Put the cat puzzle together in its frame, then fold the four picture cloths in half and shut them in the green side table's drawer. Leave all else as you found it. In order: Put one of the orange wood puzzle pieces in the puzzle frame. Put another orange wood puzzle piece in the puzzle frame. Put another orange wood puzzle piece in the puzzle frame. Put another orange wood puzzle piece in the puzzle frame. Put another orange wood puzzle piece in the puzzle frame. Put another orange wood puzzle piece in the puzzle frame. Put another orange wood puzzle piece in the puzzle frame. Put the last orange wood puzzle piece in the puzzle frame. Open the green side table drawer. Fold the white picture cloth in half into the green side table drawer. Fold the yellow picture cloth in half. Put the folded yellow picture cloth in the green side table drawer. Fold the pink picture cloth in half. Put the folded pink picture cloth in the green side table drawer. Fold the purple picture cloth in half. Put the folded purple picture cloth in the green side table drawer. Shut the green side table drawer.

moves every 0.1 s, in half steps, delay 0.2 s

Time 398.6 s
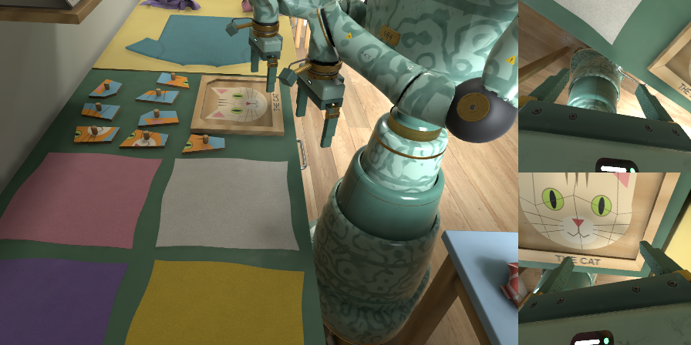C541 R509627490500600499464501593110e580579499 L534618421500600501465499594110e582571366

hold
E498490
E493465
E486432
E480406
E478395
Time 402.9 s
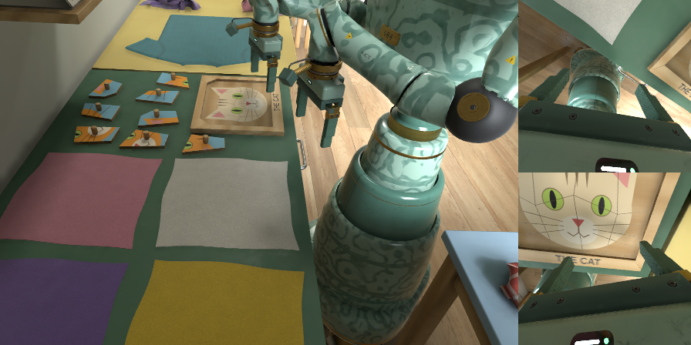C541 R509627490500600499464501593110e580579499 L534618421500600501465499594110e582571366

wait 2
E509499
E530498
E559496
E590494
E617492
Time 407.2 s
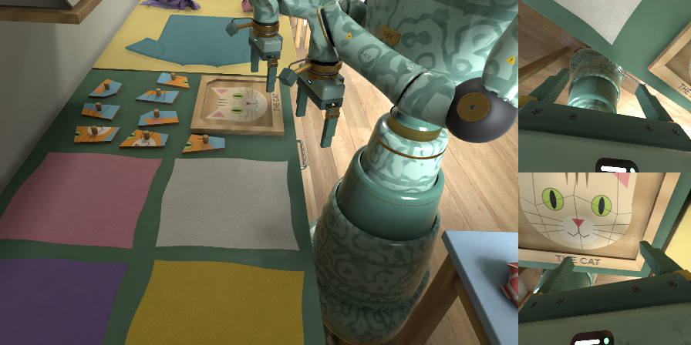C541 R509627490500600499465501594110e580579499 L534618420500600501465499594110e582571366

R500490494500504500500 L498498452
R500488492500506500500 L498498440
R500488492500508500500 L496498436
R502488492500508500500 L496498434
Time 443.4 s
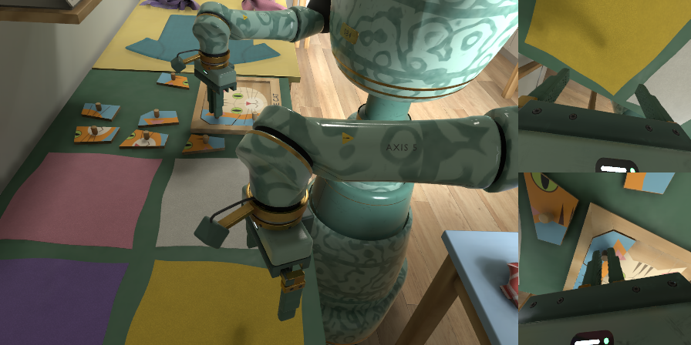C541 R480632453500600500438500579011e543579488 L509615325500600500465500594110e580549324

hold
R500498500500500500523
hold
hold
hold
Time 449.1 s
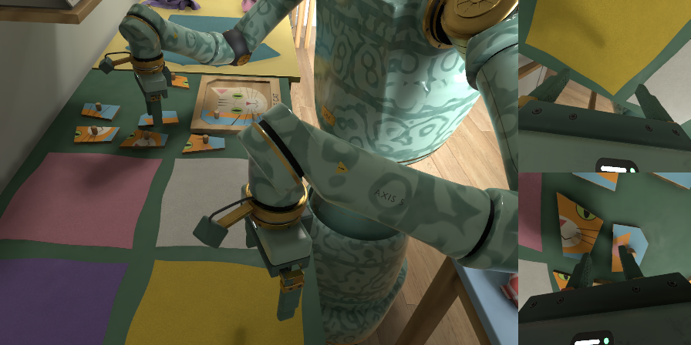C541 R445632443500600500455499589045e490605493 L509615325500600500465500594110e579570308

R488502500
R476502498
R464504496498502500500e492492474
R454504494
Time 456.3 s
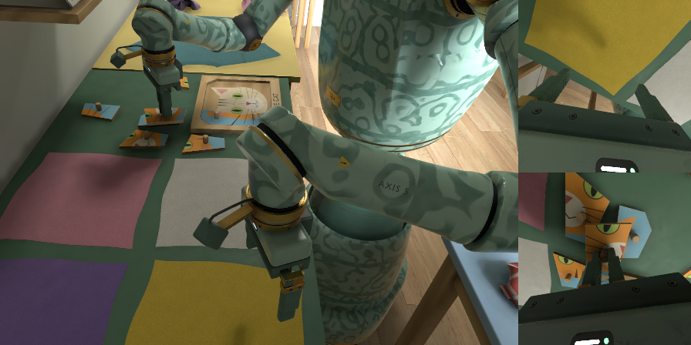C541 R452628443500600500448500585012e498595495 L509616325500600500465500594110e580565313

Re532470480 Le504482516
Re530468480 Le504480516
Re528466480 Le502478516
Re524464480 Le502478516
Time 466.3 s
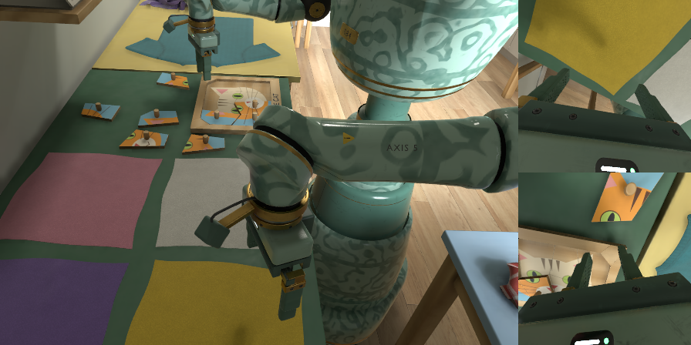C541 R464631505500600500457500590044e537578507 L509615325500600500465500594110e581549325

R452508524
R448510502
R446512486e444484466
R448516478500500500503e444482458
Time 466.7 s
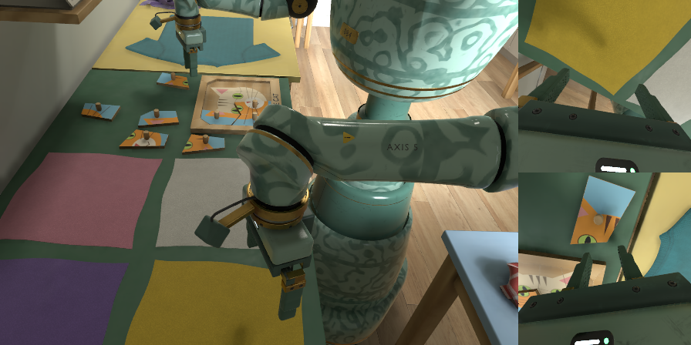C541 R454633509500600500459500591044e526576505 L509615325500600500465500594110e581549325

R458516480e454482470
R472512486e470486484
R486504494502500502495
R496500498
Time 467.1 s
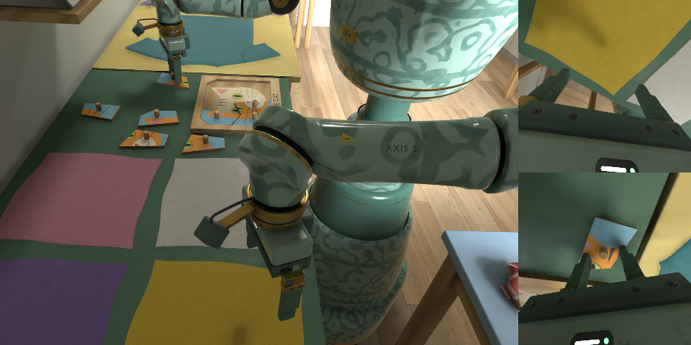C541 R445637505500600500459500591046e516572499 L509615325500600500465500594110e581549325

hold
hold
hold
hold
R502500500500500500492
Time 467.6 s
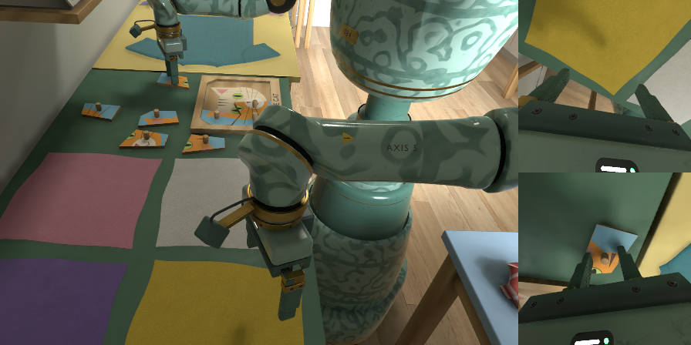C541 R444637505500600501459499591042e516572498 L509615325500600500465500594110e581549325

R502500502
hold
R500498502500500500492
hold
R500498500500500500492
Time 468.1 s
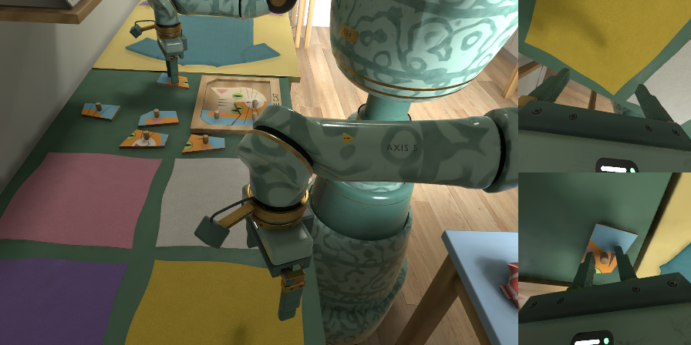C541 R444637505500600501459499591026e516572498 L509615325500600500465500594110e581549325

hold
R500500500500500500492
hold
R502500502500500500495
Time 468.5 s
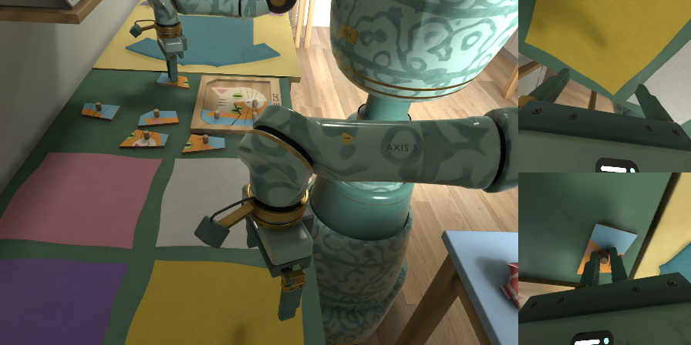C541 R444637505500600501459499591012e516572498 L509615325500600500465500594110e581549325

hold
R500500500
hold
hold
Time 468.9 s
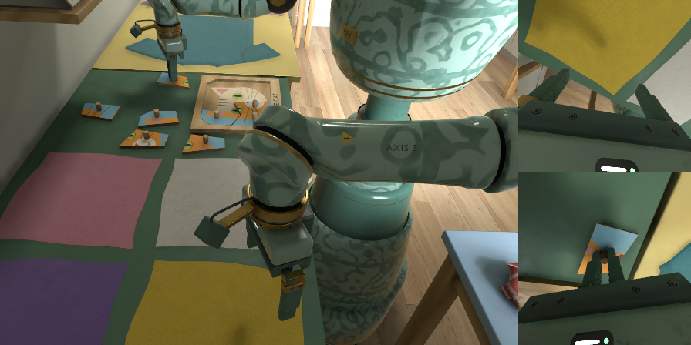C541 R444637505500600501459499591012e516572498 L509615325500600500465500594110e581549325

hold
R504486500
R508474498
R522472488
R536478476
R544486466e546518496
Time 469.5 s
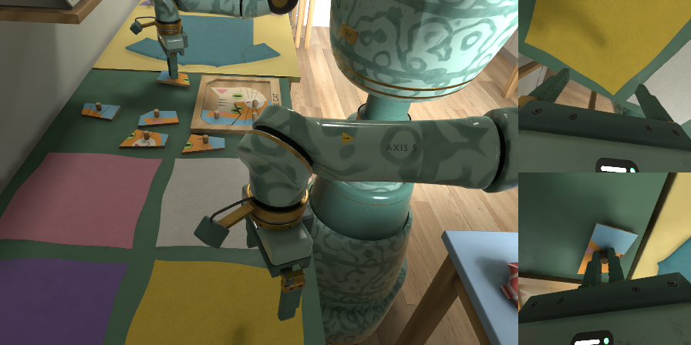C541 R446633504500600501459499591012e519573498 L509615325500600500465500594110e581549325

R548490460e548516494
R548496458500498500500e546514488
R548500456500496500500
R546500456500496498500
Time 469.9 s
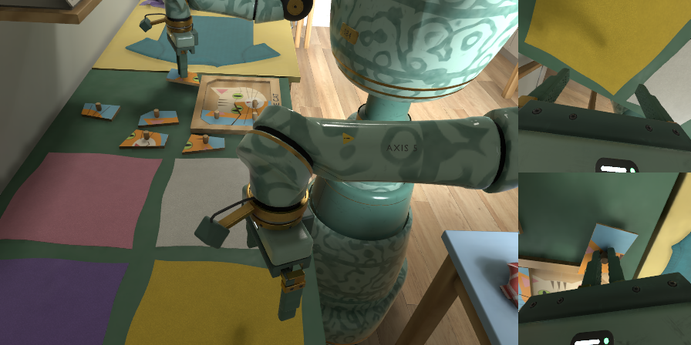C541 R456630497499600501459499591012e530577497 L509615325500600500465500594110e581549325

R546500454500494498500
R546500454e542506486
R546500456500494500500
R544500456498494500500e538504492
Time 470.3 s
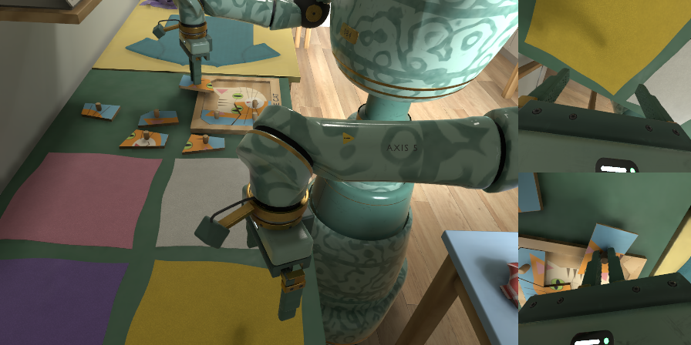C541 R466630487500600501456499590012e539579492 L509615325500600500465500594110e581549325

R544502454498496500500e536504498
R542506454500496498500e530502508
R538510454e522502514
R530510462e516500508
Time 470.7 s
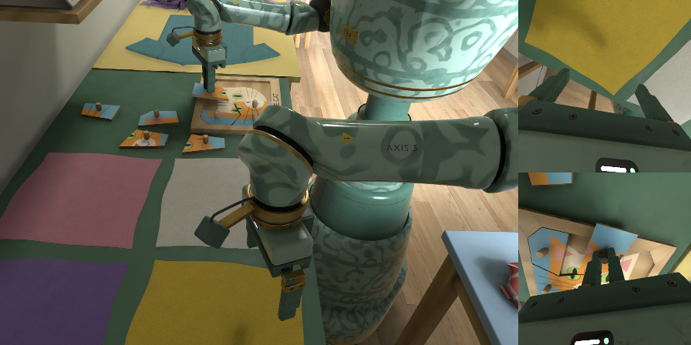C541 R476630477499600500453499588012e547579492 L509615325500600500465500594110e581549325

R520508472e510500506
R510504486e504500504
Re502500502
hold
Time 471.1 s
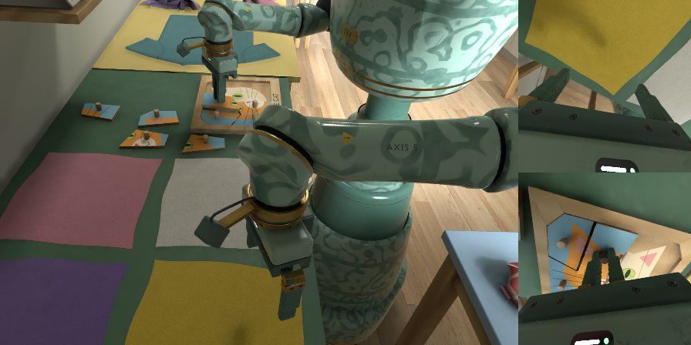C541 R482632469500600501452499588012e550580493 L509615325500600500465500594110e581549325

hold
hold
R498500502
R496500502
hold
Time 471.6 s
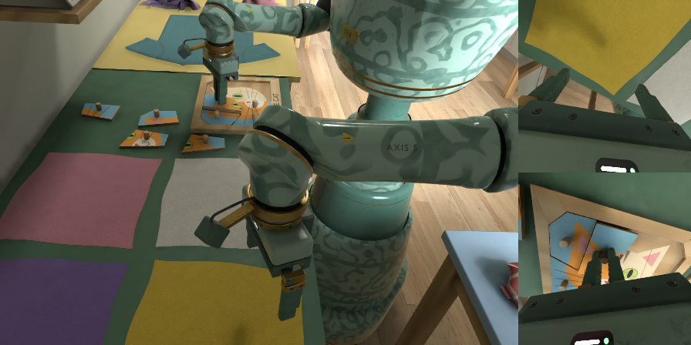C541 R482633469500600500452500588012e550579493 L509615325500600500465500594110e581549325

hold
hold
R502500500500498502500
hold
R502500500
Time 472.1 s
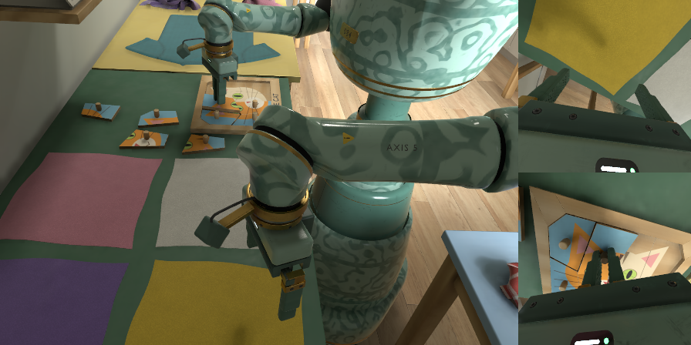C541 R481633469500600500452500588012e550579493 L509615325500600500465500594110e581549325

R502502500
R500504500
R500504500
R500504500
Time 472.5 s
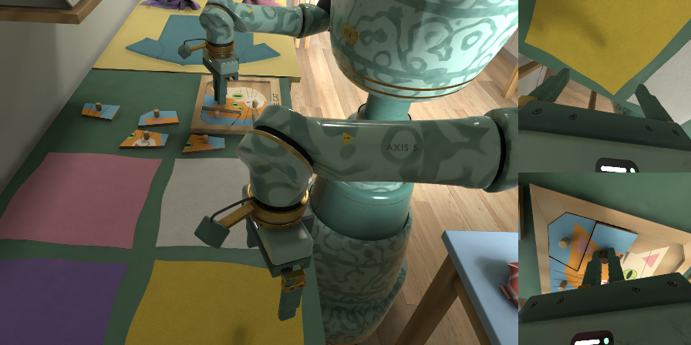C541 R482633469499600500451499587012e550579493 L509615325500600500465500594110e581549325

R500504500
R500504500
R500504502
hold
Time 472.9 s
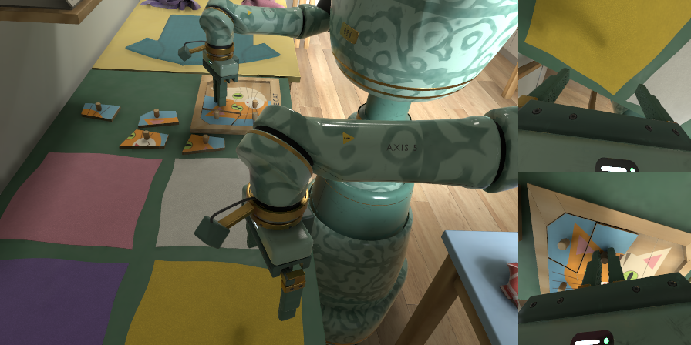C541 R482634469499600500451499587012e550579493 L509615325500600500465500594110e581549325

R502502500
R502502500
hold
hold
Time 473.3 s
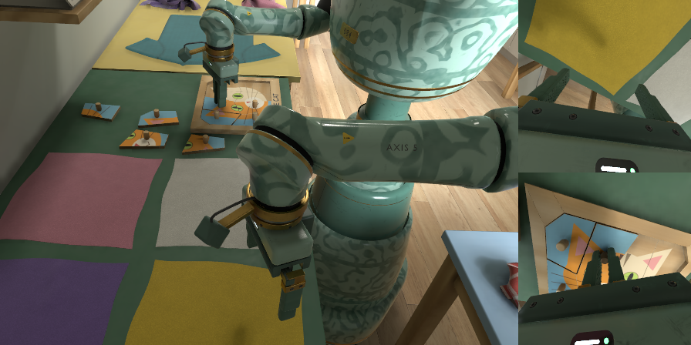C541 R482635469499600500451500587012e550579492 L509615325500600500465500594110e581549325

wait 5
R498498500
hold
hold
R500500500
hold
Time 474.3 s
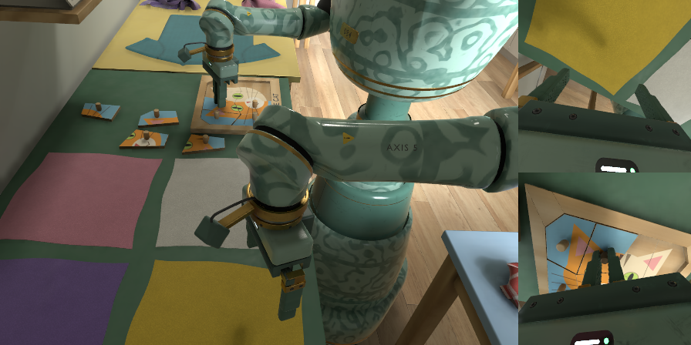C541 R481635469499600500451499587012e550579492 L509615325500600500465500594110e581549325

hold
hold
R500498498
hold
R500500500
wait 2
R500498500500500500522
hold
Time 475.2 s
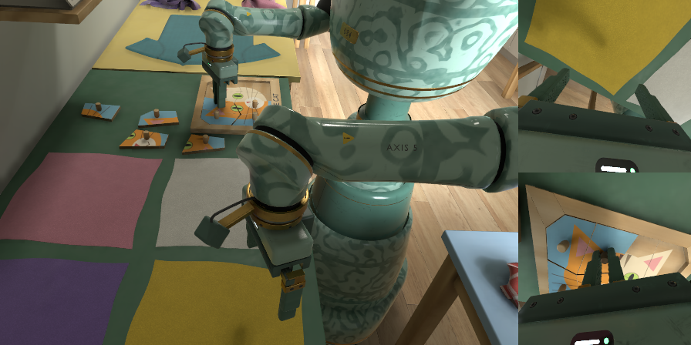C541 R481635469499600500451499587012e550579492 L509615325500600500465500594110e581549325

hold
hold
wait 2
R500488502
R498474498500500500503
